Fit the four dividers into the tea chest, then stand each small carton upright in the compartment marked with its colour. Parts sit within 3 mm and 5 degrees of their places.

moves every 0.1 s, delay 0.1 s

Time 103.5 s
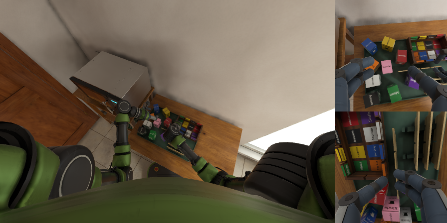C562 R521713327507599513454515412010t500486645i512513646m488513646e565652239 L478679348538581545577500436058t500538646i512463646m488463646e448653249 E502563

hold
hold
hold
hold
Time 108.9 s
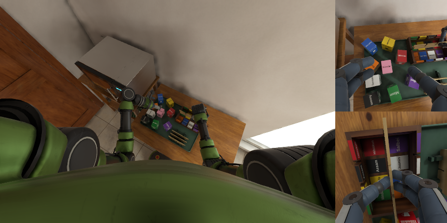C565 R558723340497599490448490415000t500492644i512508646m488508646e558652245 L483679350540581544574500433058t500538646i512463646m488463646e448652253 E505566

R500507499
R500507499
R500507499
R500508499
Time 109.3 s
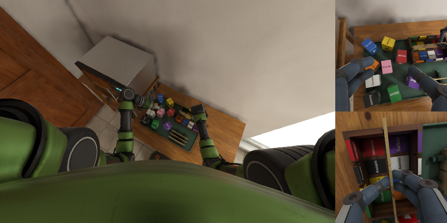C565 R558725340497599490448490415000t500492644i512508646m488508646e558652245 L483679350540581544574500433058t500538646i512463646m488463646e448652253 E505566

R500508499
R500507499t500512495i500489495m500488495
R500507499
R500507499
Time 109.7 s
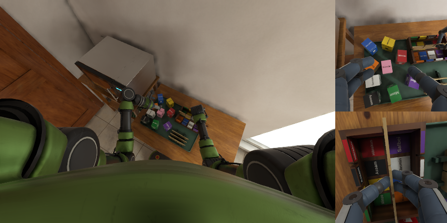C565 R558728339497599490448490415000t500492644i512508646m488508646e558652246 L483679349540581544574500433058t500538646i512463646m488463646e448652253 E505566

R500506499
R499504500
R499503500
R498502500
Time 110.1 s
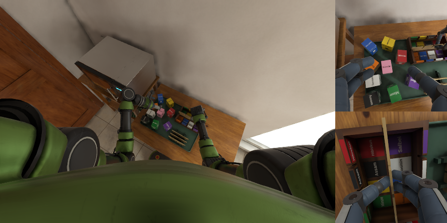C565 R558730339497599490448490415000t500492645i512508646m488508646e558652246 L483679349540581544574500433058t500538646i512463646m488463646e448652253 E505566

R499503500
R499504499500500501500
R500505499
R501506499
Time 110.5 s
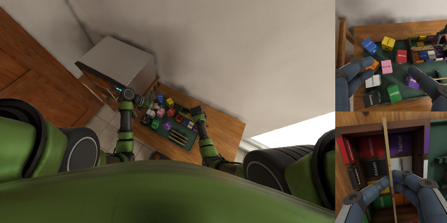C565 R558731340497599490448490415000t500492645i512508646m488508646e558652247 L483679349540581544574500433058t500538646i512463646m488463646e448652253 E505566

R501507499501500502500
R501507499502500502500
R501507499502500503500
R501507498502500503500
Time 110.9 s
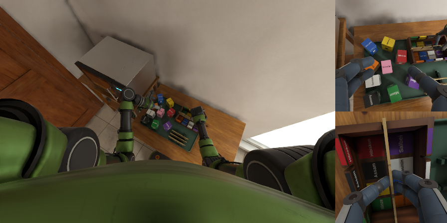C565 R558733340495599491448489415000t500492645i512508646m488508646e558652247 L483679350540581544574500433058t500538646i512463646m488463646e448652253 E505566

R501507498
R501508498
R500508499
R500506499
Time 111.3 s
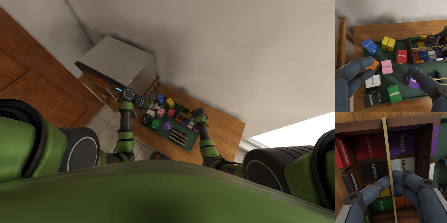C565 R558736339492599492448489415000t500492645i512508646m488508646e558652247 L483679350540581544574500433058t500538646i512463646m488463646e448652253 E505566

hold
hold
hold
Rt500508497i500493497m500492496
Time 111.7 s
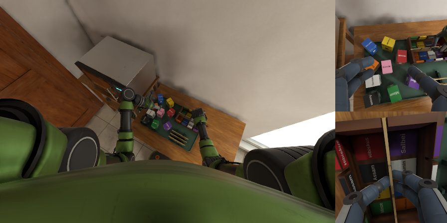C565 R558737339492599492448489415000t500492645i512508646m488508646e558652247 L483679350540581544574500433058t500538646i512463646m488463646e448652253 E505566

R500499499t500502499i500498499m500498499
Rt500499500i500501500m500501500
R500496499t500498500i500502500m500502500
R499486498t500497500i500503500m500503500
R497474495
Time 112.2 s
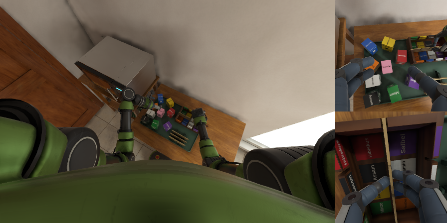C565 R558737339492599492448489415003t500490645i512510646m488510646e558652247 L483679349540581544574500433058t500538646i512463646m488463646e448652253 E505566

R490468484
R482470469500499499500t500498500
R473480456i500501500m500501500
R468489448t500498500
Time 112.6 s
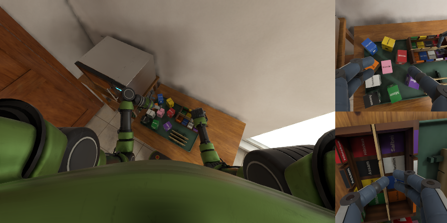C565 R555728334493599493449490415007t500488645i512512646m488512646e559652241 L483679349540581544574500433058t500538646i512463646m488463646e448652252 E505566

R466496445500499499500i500501500m500501500
R466499444
R466500444499499499500
R467502446
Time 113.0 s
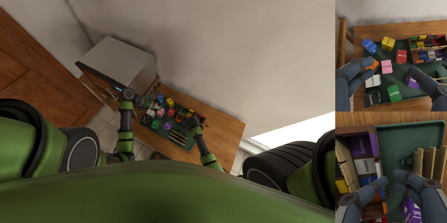C565 R544726317494600493449491414010t500486645i512512646m488513646e564650228 L483679350540581544574500433058t500538646i512463646m488463646e449652253 E505566

R474510457
R483517471
R492516485
R496510493500500500500
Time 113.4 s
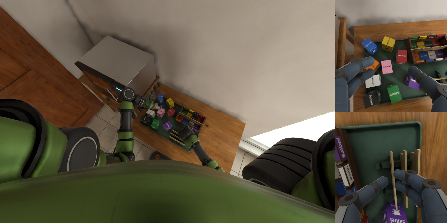C565 R536730305495600492450491414010t500486645i512513646m488513646e571648223 L483679350540581544574500433058t500538646i512463646m488463646e448652253 E505566

hold
hold
hold
hold
R500506499
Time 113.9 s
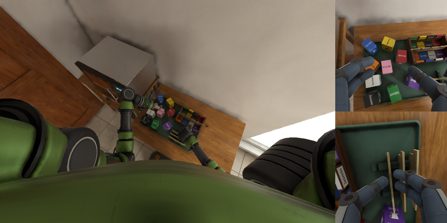C565 R535731304495600492450491414010t500486645i512513646m488513646e572648223 L483679350540581544574500433058t500538646i512463646m488463646e448652253 E505566

R500513500
R500519499
R500520499
R500514499
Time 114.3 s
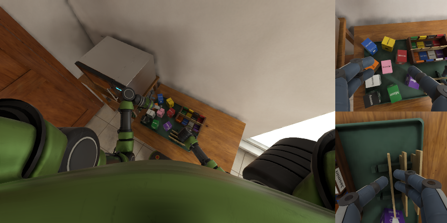C565 R535735304495600492450491414010t500486645i512513646m488513646e572649224 L483679350540581544574500433058t500538646i512463646m488463646e448652253 E505566

hold
hold
R500500499500500500500
R500500499
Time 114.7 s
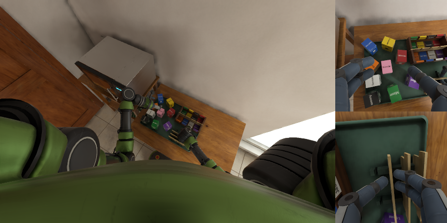C565 R535738304495600492450491414010t500486645i512513646m488513646e571649225 L483679350540581544574500433058t500538646i512463646m488463646e448652253 E505566

hold
hold
Rt500504500i500496500m500496500
hold
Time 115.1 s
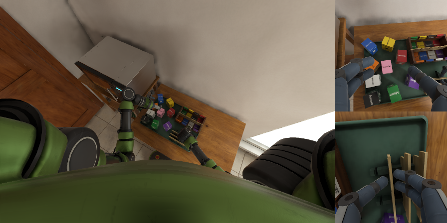C565 R536738304495600492450490414010t500486645i512513646m488513646e571649225 L483679350540581544574500433058t500538646i512463646m488463646e448652253 E505566

Rm500496500
Rt500504500i500496500m500496500
Rt500504500i500496500m500496500
Rt500499500i500499500m500498500
Rt500505498i500497498m500496498
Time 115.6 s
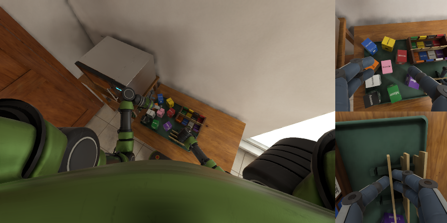C565 R535738304495600492450490414002t500490645i512509647m488509647e571649225 L483679350540581544574500433058t500538646i512463646m488463646e448652253 E505566

Rt500511494i500492496m500492496
Rt500516492i500489495m500489495
hold
Ri500489495m500489495
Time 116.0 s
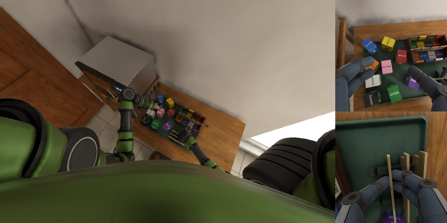C565 R536738304495600492450490414000t500491644i512508646m488508646e571649225 L483679350540581544574500433058t500538646i512463646m488463646e448652253 E505566

Rt500513494
R500491499
R500475499
R500460503500505500500
R500449509500512500500
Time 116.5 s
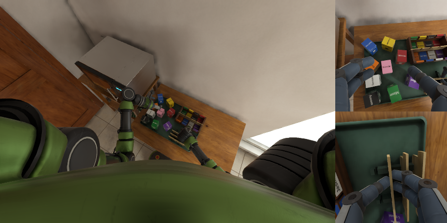C565 R535736304495600492450491414000t500492644i512508646m488507646e571649224 L483679350540581544574500433058t500538646i512463646m488463646e449652253 E505566

R501452517500522500500
R501463525500531500500
R501478530499536500500
R501489534499539500500
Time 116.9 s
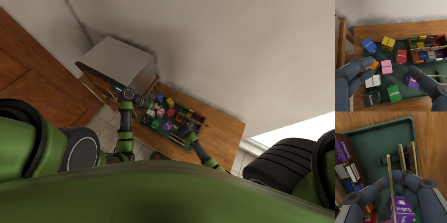C565 R536721308493600493435490425000t500492644i512508646m488507646e570649225 L483678350540581544574500433058t500538646i512463646m488463646e448652253 E505566

R501495534500540500500
R501498534500541500500
R501499533500541500500
R501499533500541500500
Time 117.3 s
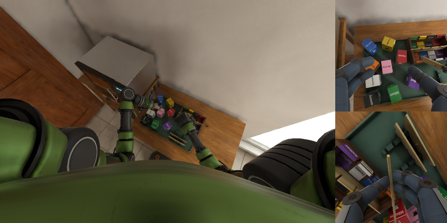C565 R536719319490599496409490459000t500492644i512508646m488507646e563652237 L483679350540581544574500433058t500538646i512463646m488463646e449652253 E505566

R501499533500541500500
R501499534500541500500
R501499534500540500500
R501499534500540500500
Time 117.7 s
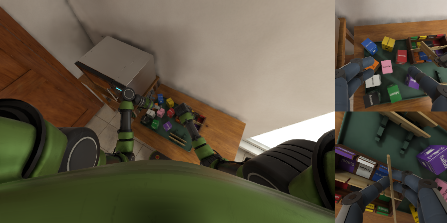C565 R536719330489599501401489503000t500492644i512508646m488507646e556652250 L483679350540581544574500433058t500538646i512463646m488463646e449652253 E505566

R501504530500536500500
R501512524500529500500
R502515515499520500500
hold
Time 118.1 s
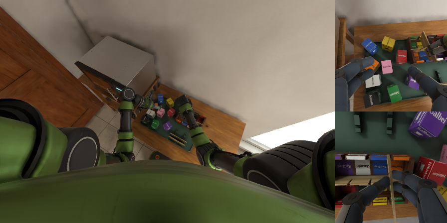C565 R536720340490599505410489542000t500492644i512508646m488507646e553650263 L483679349540581544574500433058t500538646i512463646m488463646e449652252 E505566

R501505502500505500500
hold
hold
R500500499
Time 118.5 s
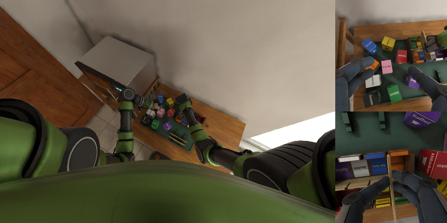C565 R537723342491599505414490550000t500492644i512508646m488507646e552649267 L483679349540581544574500433058t500538646i512463646m488463646e449652252 E505566

R500500500
R501498502497500502500
R502496503493500504500
R502497503493500504500
R502501501
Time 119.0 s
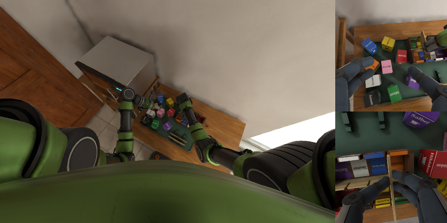C565 R537723342489599503415489551000t500492644i512508646m488507646e552649268 L483679349540581544574500433058t500538646i512463646m488463646e449652253 E505566

R501504500
R500507499
R500507499
R500508498
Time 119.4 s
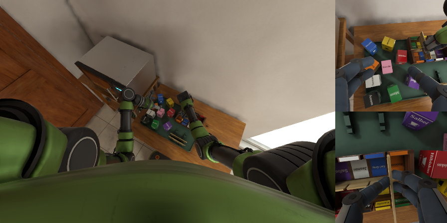C565 R537724343487599499415490551000t500492644i512508646m488507646e551648271 L483679349540581544574500433058t500538646i512463646m488463646e449652252 E505566

R500507499
R500507499
R500507499
R500507499m500488494
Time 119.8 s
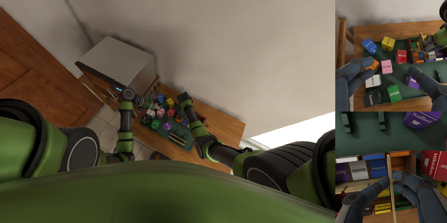C565 R537726343487599499415490551000t500492644i512508646m488507646e551648272 L483679349540581544574500433058t500538646i512463646m488463646e449652252 E505566

R500507499
R500507500
R501506500
R501504501
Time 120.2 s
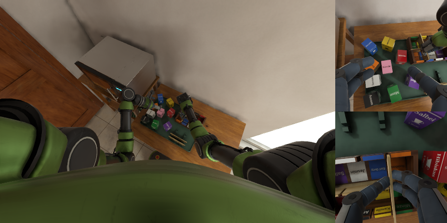C565 R537729343487599499415490551000t500492644i512507646m488507646e551648272 L483679349540581544574500433058t500538646i512463646m488463646e449652252 E505566

hold
R501502500
R501503499
R501505499
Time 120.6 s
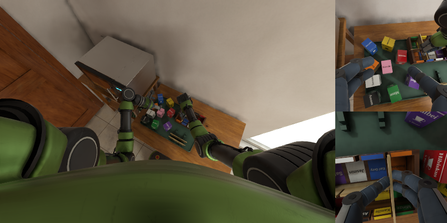C565 R537730343487599499415490551000t500492644i512508646m488507646e551647273 L483679349540581544574500433058t500538646i512463646m488463646e449652252 E505566

R500506499501500500500
R500507499502500499500
R500507499503500498500
R500508498504500498500
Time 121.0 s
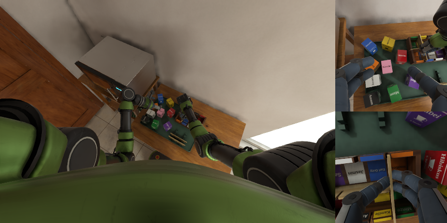C565 R537732343487599499415489551000t500492644i512508646m488507646e551647273 L483679349540581544574500433058t500538646i512463646m488463646e449652253 E505566

R499508497504500498500
R499507497504500498500
R499507497504500498500
R499507498
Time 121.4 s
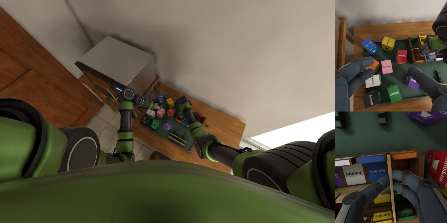C565 R537734343490599503414489551000t500492644i512508646m488507646e551648272 L483679349540581544574500433058t500538646i512463646m488463646e449652252 E505566

R500507498
R500506499
R500504499
hold
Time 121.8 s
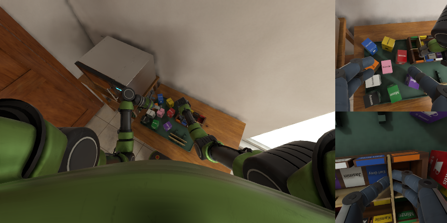C565 R537737342491599506414489550000t500492644i512508646m488507646e550648271 L483679349540581544574500433058t500538646i512463646m488463646e449652252 E505566

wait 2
R501500499t500507497i500494497m500494497
Rt500501500i500499500m500499500
R500499499t500499500i500501500m500501500
R500496499t500497500i500502500m500502500
R500484498500501500500i500502500m500502500
R499471495501503501500i500502500
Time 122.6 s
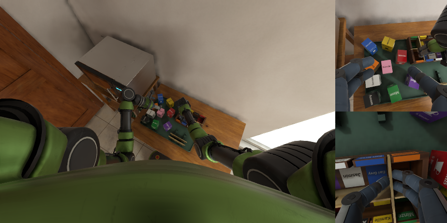C565 R537737342491599506414489550003t500490645i512509646m488509646e550648271 L483679349540581544574500433058t500538646i512463646m488463646e449652253 E505566

R494468485505512503500
R488473474509522506500t500499500i500502500m500502500
R484484464512531508500t500498500i500502500m500503500
R481491461512536508500t500498501
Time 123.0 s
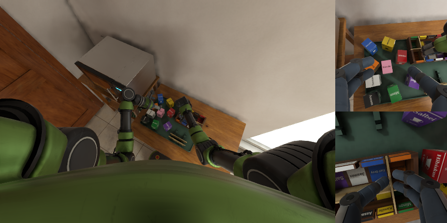C565 R535728339489599511420485558006t500488644i512511646m488510646e553650263 L483679349540581544574500433058t500538646i512463646m488463646e449652252 E505566

R481497460509538508500t500498501
R480499460506539508500
R480500461503540508500
R480500461501540507500
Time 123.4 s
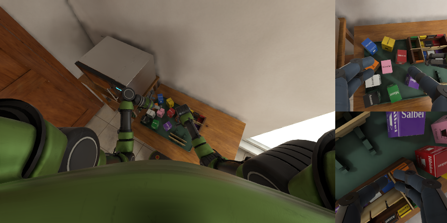C565 R529726328489596527450471582010t500486645i512512646m488513646e557652249 L483678350540581544574500433058t500538646i512463646m488463646e449652253 E505566

R480499462498540506500
R480499462495540505500
R480499462492540505500
R481500462490540504500
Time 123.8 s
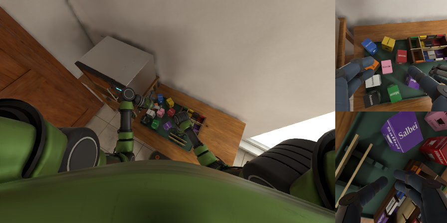C565 R523726316495595530491469595010t500486645i512513646m488513646e561652240 L483679350540581544574500433058t500538646i512463646m488463646e449652253 E505566

R481500463487539503500
R482502465485537501500
R485509471486529501500
R489517479489521500500
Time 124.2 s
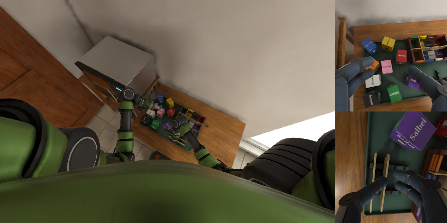C565 R517727305503598519533481593010t500486645i512513646m488513646e563652237 L483679350540581544574500433058t500538646i512463646m488463646e449652253 E505566

R493516487493512500500
hold
R499504497
R500501499500501501500
